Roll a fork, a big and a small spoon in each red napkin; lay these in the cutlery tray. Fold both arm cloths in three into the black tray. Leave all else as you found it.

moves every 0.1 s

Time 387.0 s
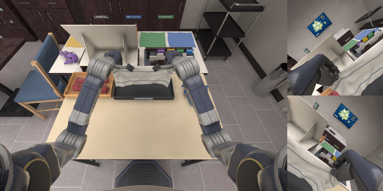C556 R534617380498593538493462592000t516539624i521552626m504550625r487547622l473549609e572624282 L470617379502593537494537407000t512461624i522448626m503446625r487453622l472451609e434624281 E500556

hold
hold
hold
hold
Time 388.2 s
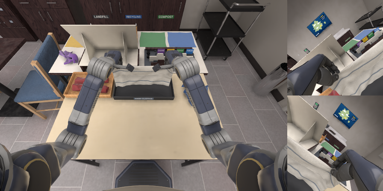C556 R534617380498593538493462592000t516539624i521552626m504550625r487547622l473549609e572624281 L470618379502593537494537407000t512461624i522448626m503446625r487453622l472451609e434624280 E500556

R501506501 L501505501
R501512503 L501511503
R502516505 L501515505
R502519506 L502518506
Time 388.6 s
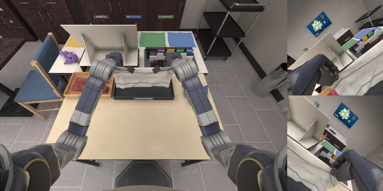C556 R534622381497593538493462592000t516539624i521552626m504550625r487547622l473549609e572625280 L471622381502593537494537407000t512461624i522448626m503446625r487453622l472451609e435625279 E500556

R503520507 L502519507
R502519508 L502519508
R501517509 L501516509
R501514510 L500513510
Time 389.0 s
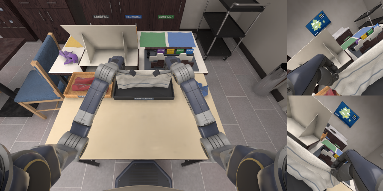C556 R535630385498593538493462592000t516539624i521552626m504550625r487547622l473549609e571626278 L472630385502593537494537407000t512461624i522448626m503446625r487453622l472451609e436625278 E500556

R501512511 L499511511
R500511511 L500511511
R500511512 L500511512
R501511513 L500511513
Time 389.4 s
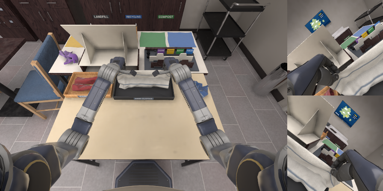C556 R535635390498593538493462592000t516539624i521552626m504550625r487547622l473549609e571625280 L472635390502593537494537407000t512461624i522448626m503446625r487453622l472451609e436624280 E500556

R500511513 L500511513501501500500
R500511513 L500511514
R500510514 L499511514
R500510514 L500510514
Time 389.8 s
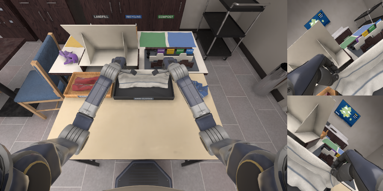C556 R535641397498593538493462592000t516539624i521552626m504550625r487547622l473549609e570623284 L472641397502593538493538408000t512461624i522448626m503446625r487453622l472451609e436622284 E500556

R500511514 L500511514
R501511514 L500510514
R500511514 L500511513
R500511514 L500511514
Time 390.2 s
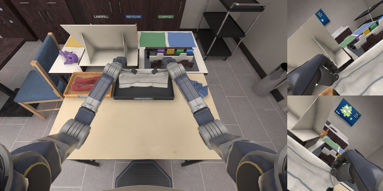C556 R535646403498593538493462592000t516539624i521552626m504550625r487547622l473549609e569620289 L472646403503593538493538408000t512461624i522448626m503446625r487453622l472451609e437620288 E500556

R500511513 L500511513
R500510512 L499509513
R500509511 L500509511
R500506508 L500506508
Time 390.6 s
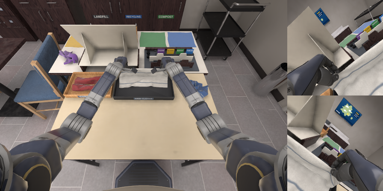C556 R535651410498593538493462592000t516539624i521552626m504550625r487547622l473549609e568617293 L472651410503593538493538408000t512461624i522448626m503446625r487453622l472451609e439617293 E500556

R501503505 L499503504
L500501501
R500500499 L500500499
hold
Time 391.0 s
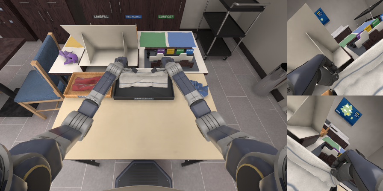C556 R535652412498593538493462592000t516539624i521552626m504550625r487547622l473549609e567616295 L472652411503593538493538408000t512461624i522448626m503446625r487453622l472451609e440616294 E500556

hold
hold
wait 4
R500501498 L500501499
R500503498 L500503498
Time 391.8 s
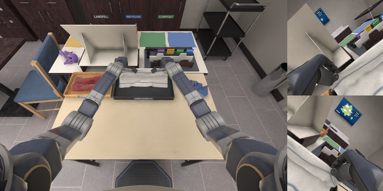C556 R535653412498593538493462592000t516539624i521552626m504550625r487547622l473549609e567616294 L471653411502593538493538408000t512461624i522448626m503446625r487453622l472451609e440616294 E500556

R500507497 L500506497
R500509496 L500510496
R501511494500500501500 L500511494
R501510492501500501500 L500510492501499500500
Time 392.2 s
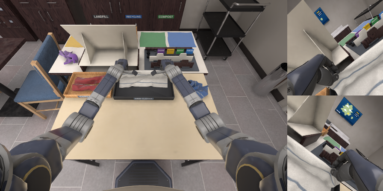C556 R535657410497593538493462592000t516539624i521552626m504550625r487547622l473549609e567617293 L472657410502593538493538408000t512461624i522448626m503446625r487453622l472451609e440617293 E500556

R501510488502500500500e502507491 L499510489502499500500
R500510486503500500500 L500510486503500499500
R500509484503500500500 L499509484503500499500
R500508483503501500500 L499509484503500500500
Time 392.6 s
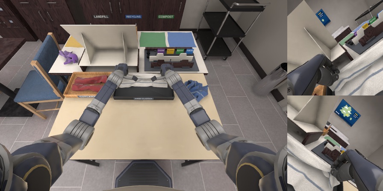C556 R535661406497591541493459591000t516539624i521552626m504550625r487547622l473549609e567622287 L472661406503591541494541409000t512461624i522448626m503446625r487453622l472451609e441622286 E500556

R500508483503500500500 L500509483503500500500e499509484
R500509484503500500500 L500508483503500500500
R500509484503500500500 L500508484503500500500
R500508484503500501500 L500508485503500500500
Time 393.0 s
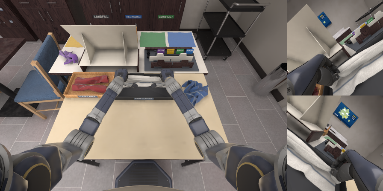C556 R535665399497589545494455589000t516539624i521553626m504550625r487547622l473549609e565626278 L472665399503589545494545411000t512460624i522448626m503446625r487453622l472451609e441626278 E500556

R501508485 L500508485503500500500
R500508485502500500500 L500508485
R500507486503500500500 L499508485502500500500
R500507487502500500500 L499507487
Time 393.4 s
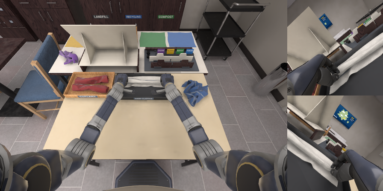C556 R535669393496588548494452587000t516539624i522553626m504550625r487547622l473549609e563630271 L471669393503588548494548413000t512460624i522448626m503446625r487453622l472451609e443629271 E500556

R500505490 L500505490502500500500
R500503494501500500500 L500503494
R500501497 L500501497
hold
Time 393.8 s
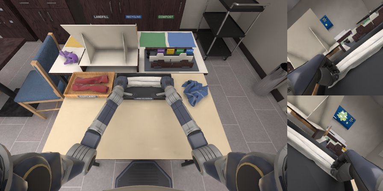C556 R535671390496587550494450587000t516539624i521553626m504550625r487547622l473549609e562631268 L472671390503587550494550414000t512460624i522448626m503446625r487453622l472451609e444631268 E500556

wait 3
Rm500496498
R501498498t500512496i499493497m500499499r500503500l499503500 L500498498t504488496i499507497m501503499r500498500l500498500
Rt500503499i499500499m500503500r500508500l499506500 Lt504497499i499500499m501499500r500493500l498493500
R500498498t499494500i500507499m500510500r500510500l500512500 L499498498t503506500i499490500m500494500r500488500l499490500
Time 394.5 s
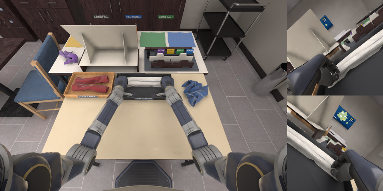C556 R535670390496587549494450587000t516540624i521554626m504552625r487550622l472552609e562631267 L472670390503587550494550414000t512460624i522447626m504446625r487450622l472448609e444631268 E500556

Rt499496501i500504500m500507501r500508500l500508500 L499498498t503504501i499495500m500496500r500492500l500493500
R500498498t499489501i500510500m500511501r501508500l500509500 L500498498500500499500t502510500i500490499m500492500r500491500l501492500
R500497498t500495500i500505500m500504500r500506500l500505500 L500498497t500505500i500496499m500496500r500495500
R500496497t500493500i500507500m500506500r500508500l500508500 L500497496t500507500i500493500m500493500r500493500l500492500
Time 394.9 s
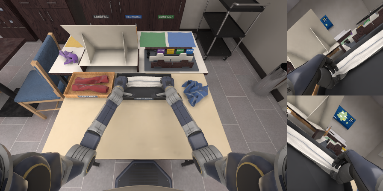C556 R535670390496587549494450587014t515532625i521561625m504562626r488560622l472562609e563631267 L472670389504587550495550413014t515468624i521439625m504439625r487439622l472439609e444631267 E500556

R500495494500500499500t500498500i500502500m500502500r500505500l501504500 L500495494t500504500i500497500m500496500l500494500
R501494491499500499500t500495500i500505500m500505500r500506500l500506500 L500493492499500500500t500505500i500495500m500495500r500495500l500494500
R501492489498500500500t500497500i500503500m500503500l500503500 L499492489498500500500r500496500l500496500
R501489487497500500500t500495500i500505500m500504500r500505500l500504500 L499489486497500500500t500504500i500496500m500496500r500496500l500496500
